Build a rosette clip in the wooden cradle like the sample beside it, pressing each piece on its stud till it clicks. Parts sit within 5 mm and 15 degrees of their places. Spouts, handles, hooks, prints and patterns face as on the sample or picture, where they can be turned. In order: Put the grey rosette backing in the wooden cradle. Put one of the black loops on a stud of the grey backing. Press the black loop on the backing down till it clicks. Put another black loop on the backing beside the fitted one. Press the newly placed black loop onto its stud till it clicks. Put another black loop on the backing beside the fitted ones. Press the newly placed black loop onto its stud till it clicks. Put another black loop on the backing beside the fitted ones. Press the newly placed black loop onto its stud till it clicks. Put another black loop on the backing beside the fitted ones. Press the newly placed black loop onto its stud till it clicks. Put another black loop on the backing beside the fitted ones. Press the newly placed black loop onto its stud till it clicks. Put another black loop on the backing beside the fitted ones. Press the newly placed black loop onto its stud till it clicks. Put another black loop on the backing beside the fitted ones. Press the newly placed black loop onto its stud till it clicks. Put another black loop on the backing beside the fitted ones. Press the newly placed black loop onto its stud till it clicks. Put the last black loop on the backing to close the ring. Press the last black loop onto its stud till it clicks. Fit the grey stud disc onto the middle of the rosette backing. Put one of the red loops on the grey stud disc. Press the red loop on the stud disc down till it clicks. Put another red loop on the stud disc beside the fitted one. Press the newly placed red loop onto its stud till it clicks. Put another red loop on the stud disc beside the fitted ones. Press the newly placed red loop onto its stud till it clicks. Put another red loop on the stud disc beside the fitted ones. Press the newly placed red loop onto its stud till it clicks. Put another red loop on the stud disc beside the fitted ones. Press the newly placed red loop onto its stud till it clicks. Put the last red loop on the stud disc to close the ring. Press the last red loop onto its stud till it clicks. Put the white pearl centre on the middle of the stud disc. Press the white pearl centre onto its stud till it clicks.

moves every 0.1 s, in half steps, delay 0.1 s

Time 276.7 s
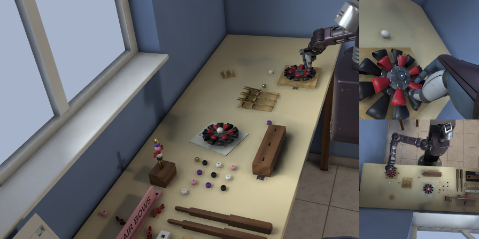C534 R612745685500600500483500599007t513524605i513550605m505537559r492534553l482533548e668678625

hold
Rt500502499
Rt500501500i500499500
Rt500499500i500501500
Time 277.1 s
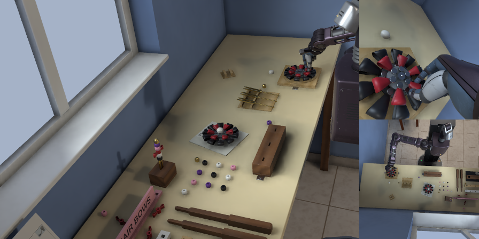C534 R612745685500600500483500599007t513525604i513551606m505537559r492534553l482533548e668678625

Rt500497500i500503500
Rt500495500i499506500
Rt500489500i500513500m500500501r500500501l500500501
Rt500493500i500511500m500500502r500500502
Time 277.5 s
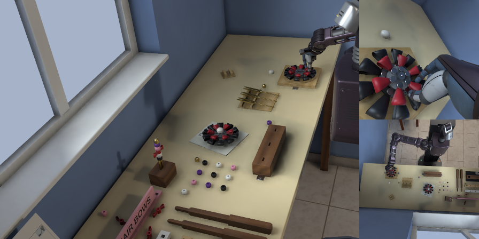C534 R612745685500600500483500599010t513522604i513553606m505537559r492534553l482533548e668678625

hold
Ri500502500l500500501
Rm500500501r500500501
R499496498
R499486498l501500501
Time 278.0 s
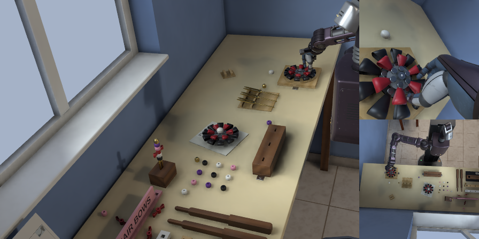C534 R612745685500600500483500599023t513515604i513563606m505537561r492534555l482533549e668678625

R497474497498500501500m500500501
R488468485489500498500
R481472471480500497500
R478486465473500495500
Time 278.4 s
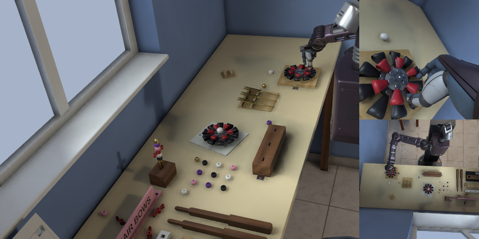C534 R611741685500600498483502599023t513515604i513564606m505537562r492534555l482533550e669678624

R481502471474500495500
R489514483482500496500
R495522493
R499526498
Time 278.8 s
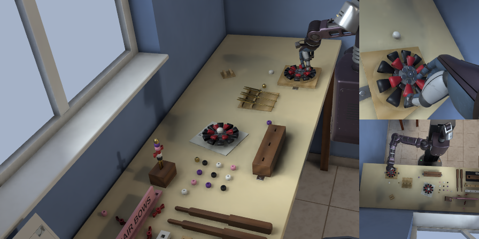C534 R608741679503598482484518597023t513515604i513564606m505537562r492534555l482533550e666677626

R500528500
R499526498
R500532500i500501500
R499530498
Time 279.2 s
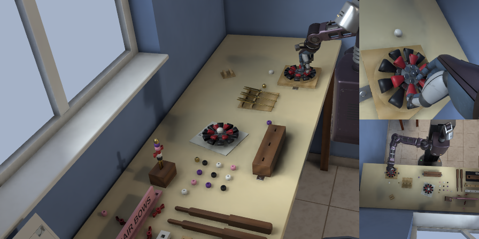C534 R608743679502598483484517597021t513515604i513561605m505537562r492534555l482533550e665677627

Ri500504501
Ri500506502
Ri500507502
Ri500508502
R499510492t500497500i500513502
R501484491i500514502
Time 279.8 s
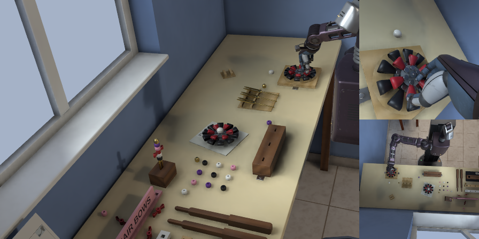C534 R608744680501599484484516597020t513515604i513559604m505537562r492534555l482533550e664678627

R493460498497494497500i500515502
R479444512502484499500
R461446527506474500500i500498500
R443462543510468503500i500493499
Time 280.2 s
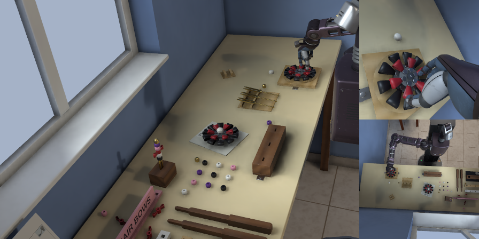C534 R607738680504598483480517596030t513513604i513574606m505537562r492534555l482533550e665677627

R433480555510464503500
R428492559510464505500i500496500
R428502559510464505500
R430510558510466505500
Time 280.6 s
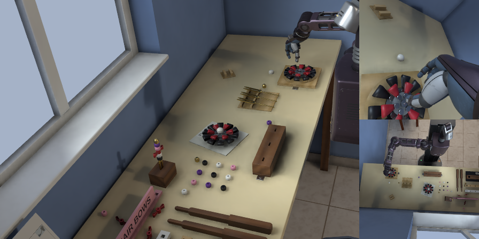C534 R595733690505599489458512590027t513512604i513567605m505537562r492534555l482533550e656678632

R435526554510466505500
R443546547509464507500
R458558535509468507500
R477558519508474505500
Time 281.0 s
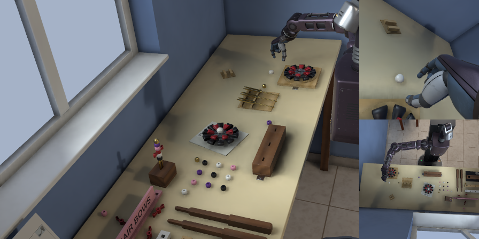C534 R584736700503600495440506580027t513512604i513566606m505537562r492534555l482533550e642681637

R492542507506482504500
R500522500
hold
hold
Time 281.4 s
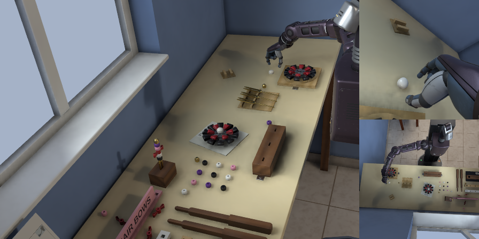C534 R579746704500600500428500569027t513512604i513566606m505537562r492534555l482533550e636684638

hold
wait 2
R500496496
hold
hold
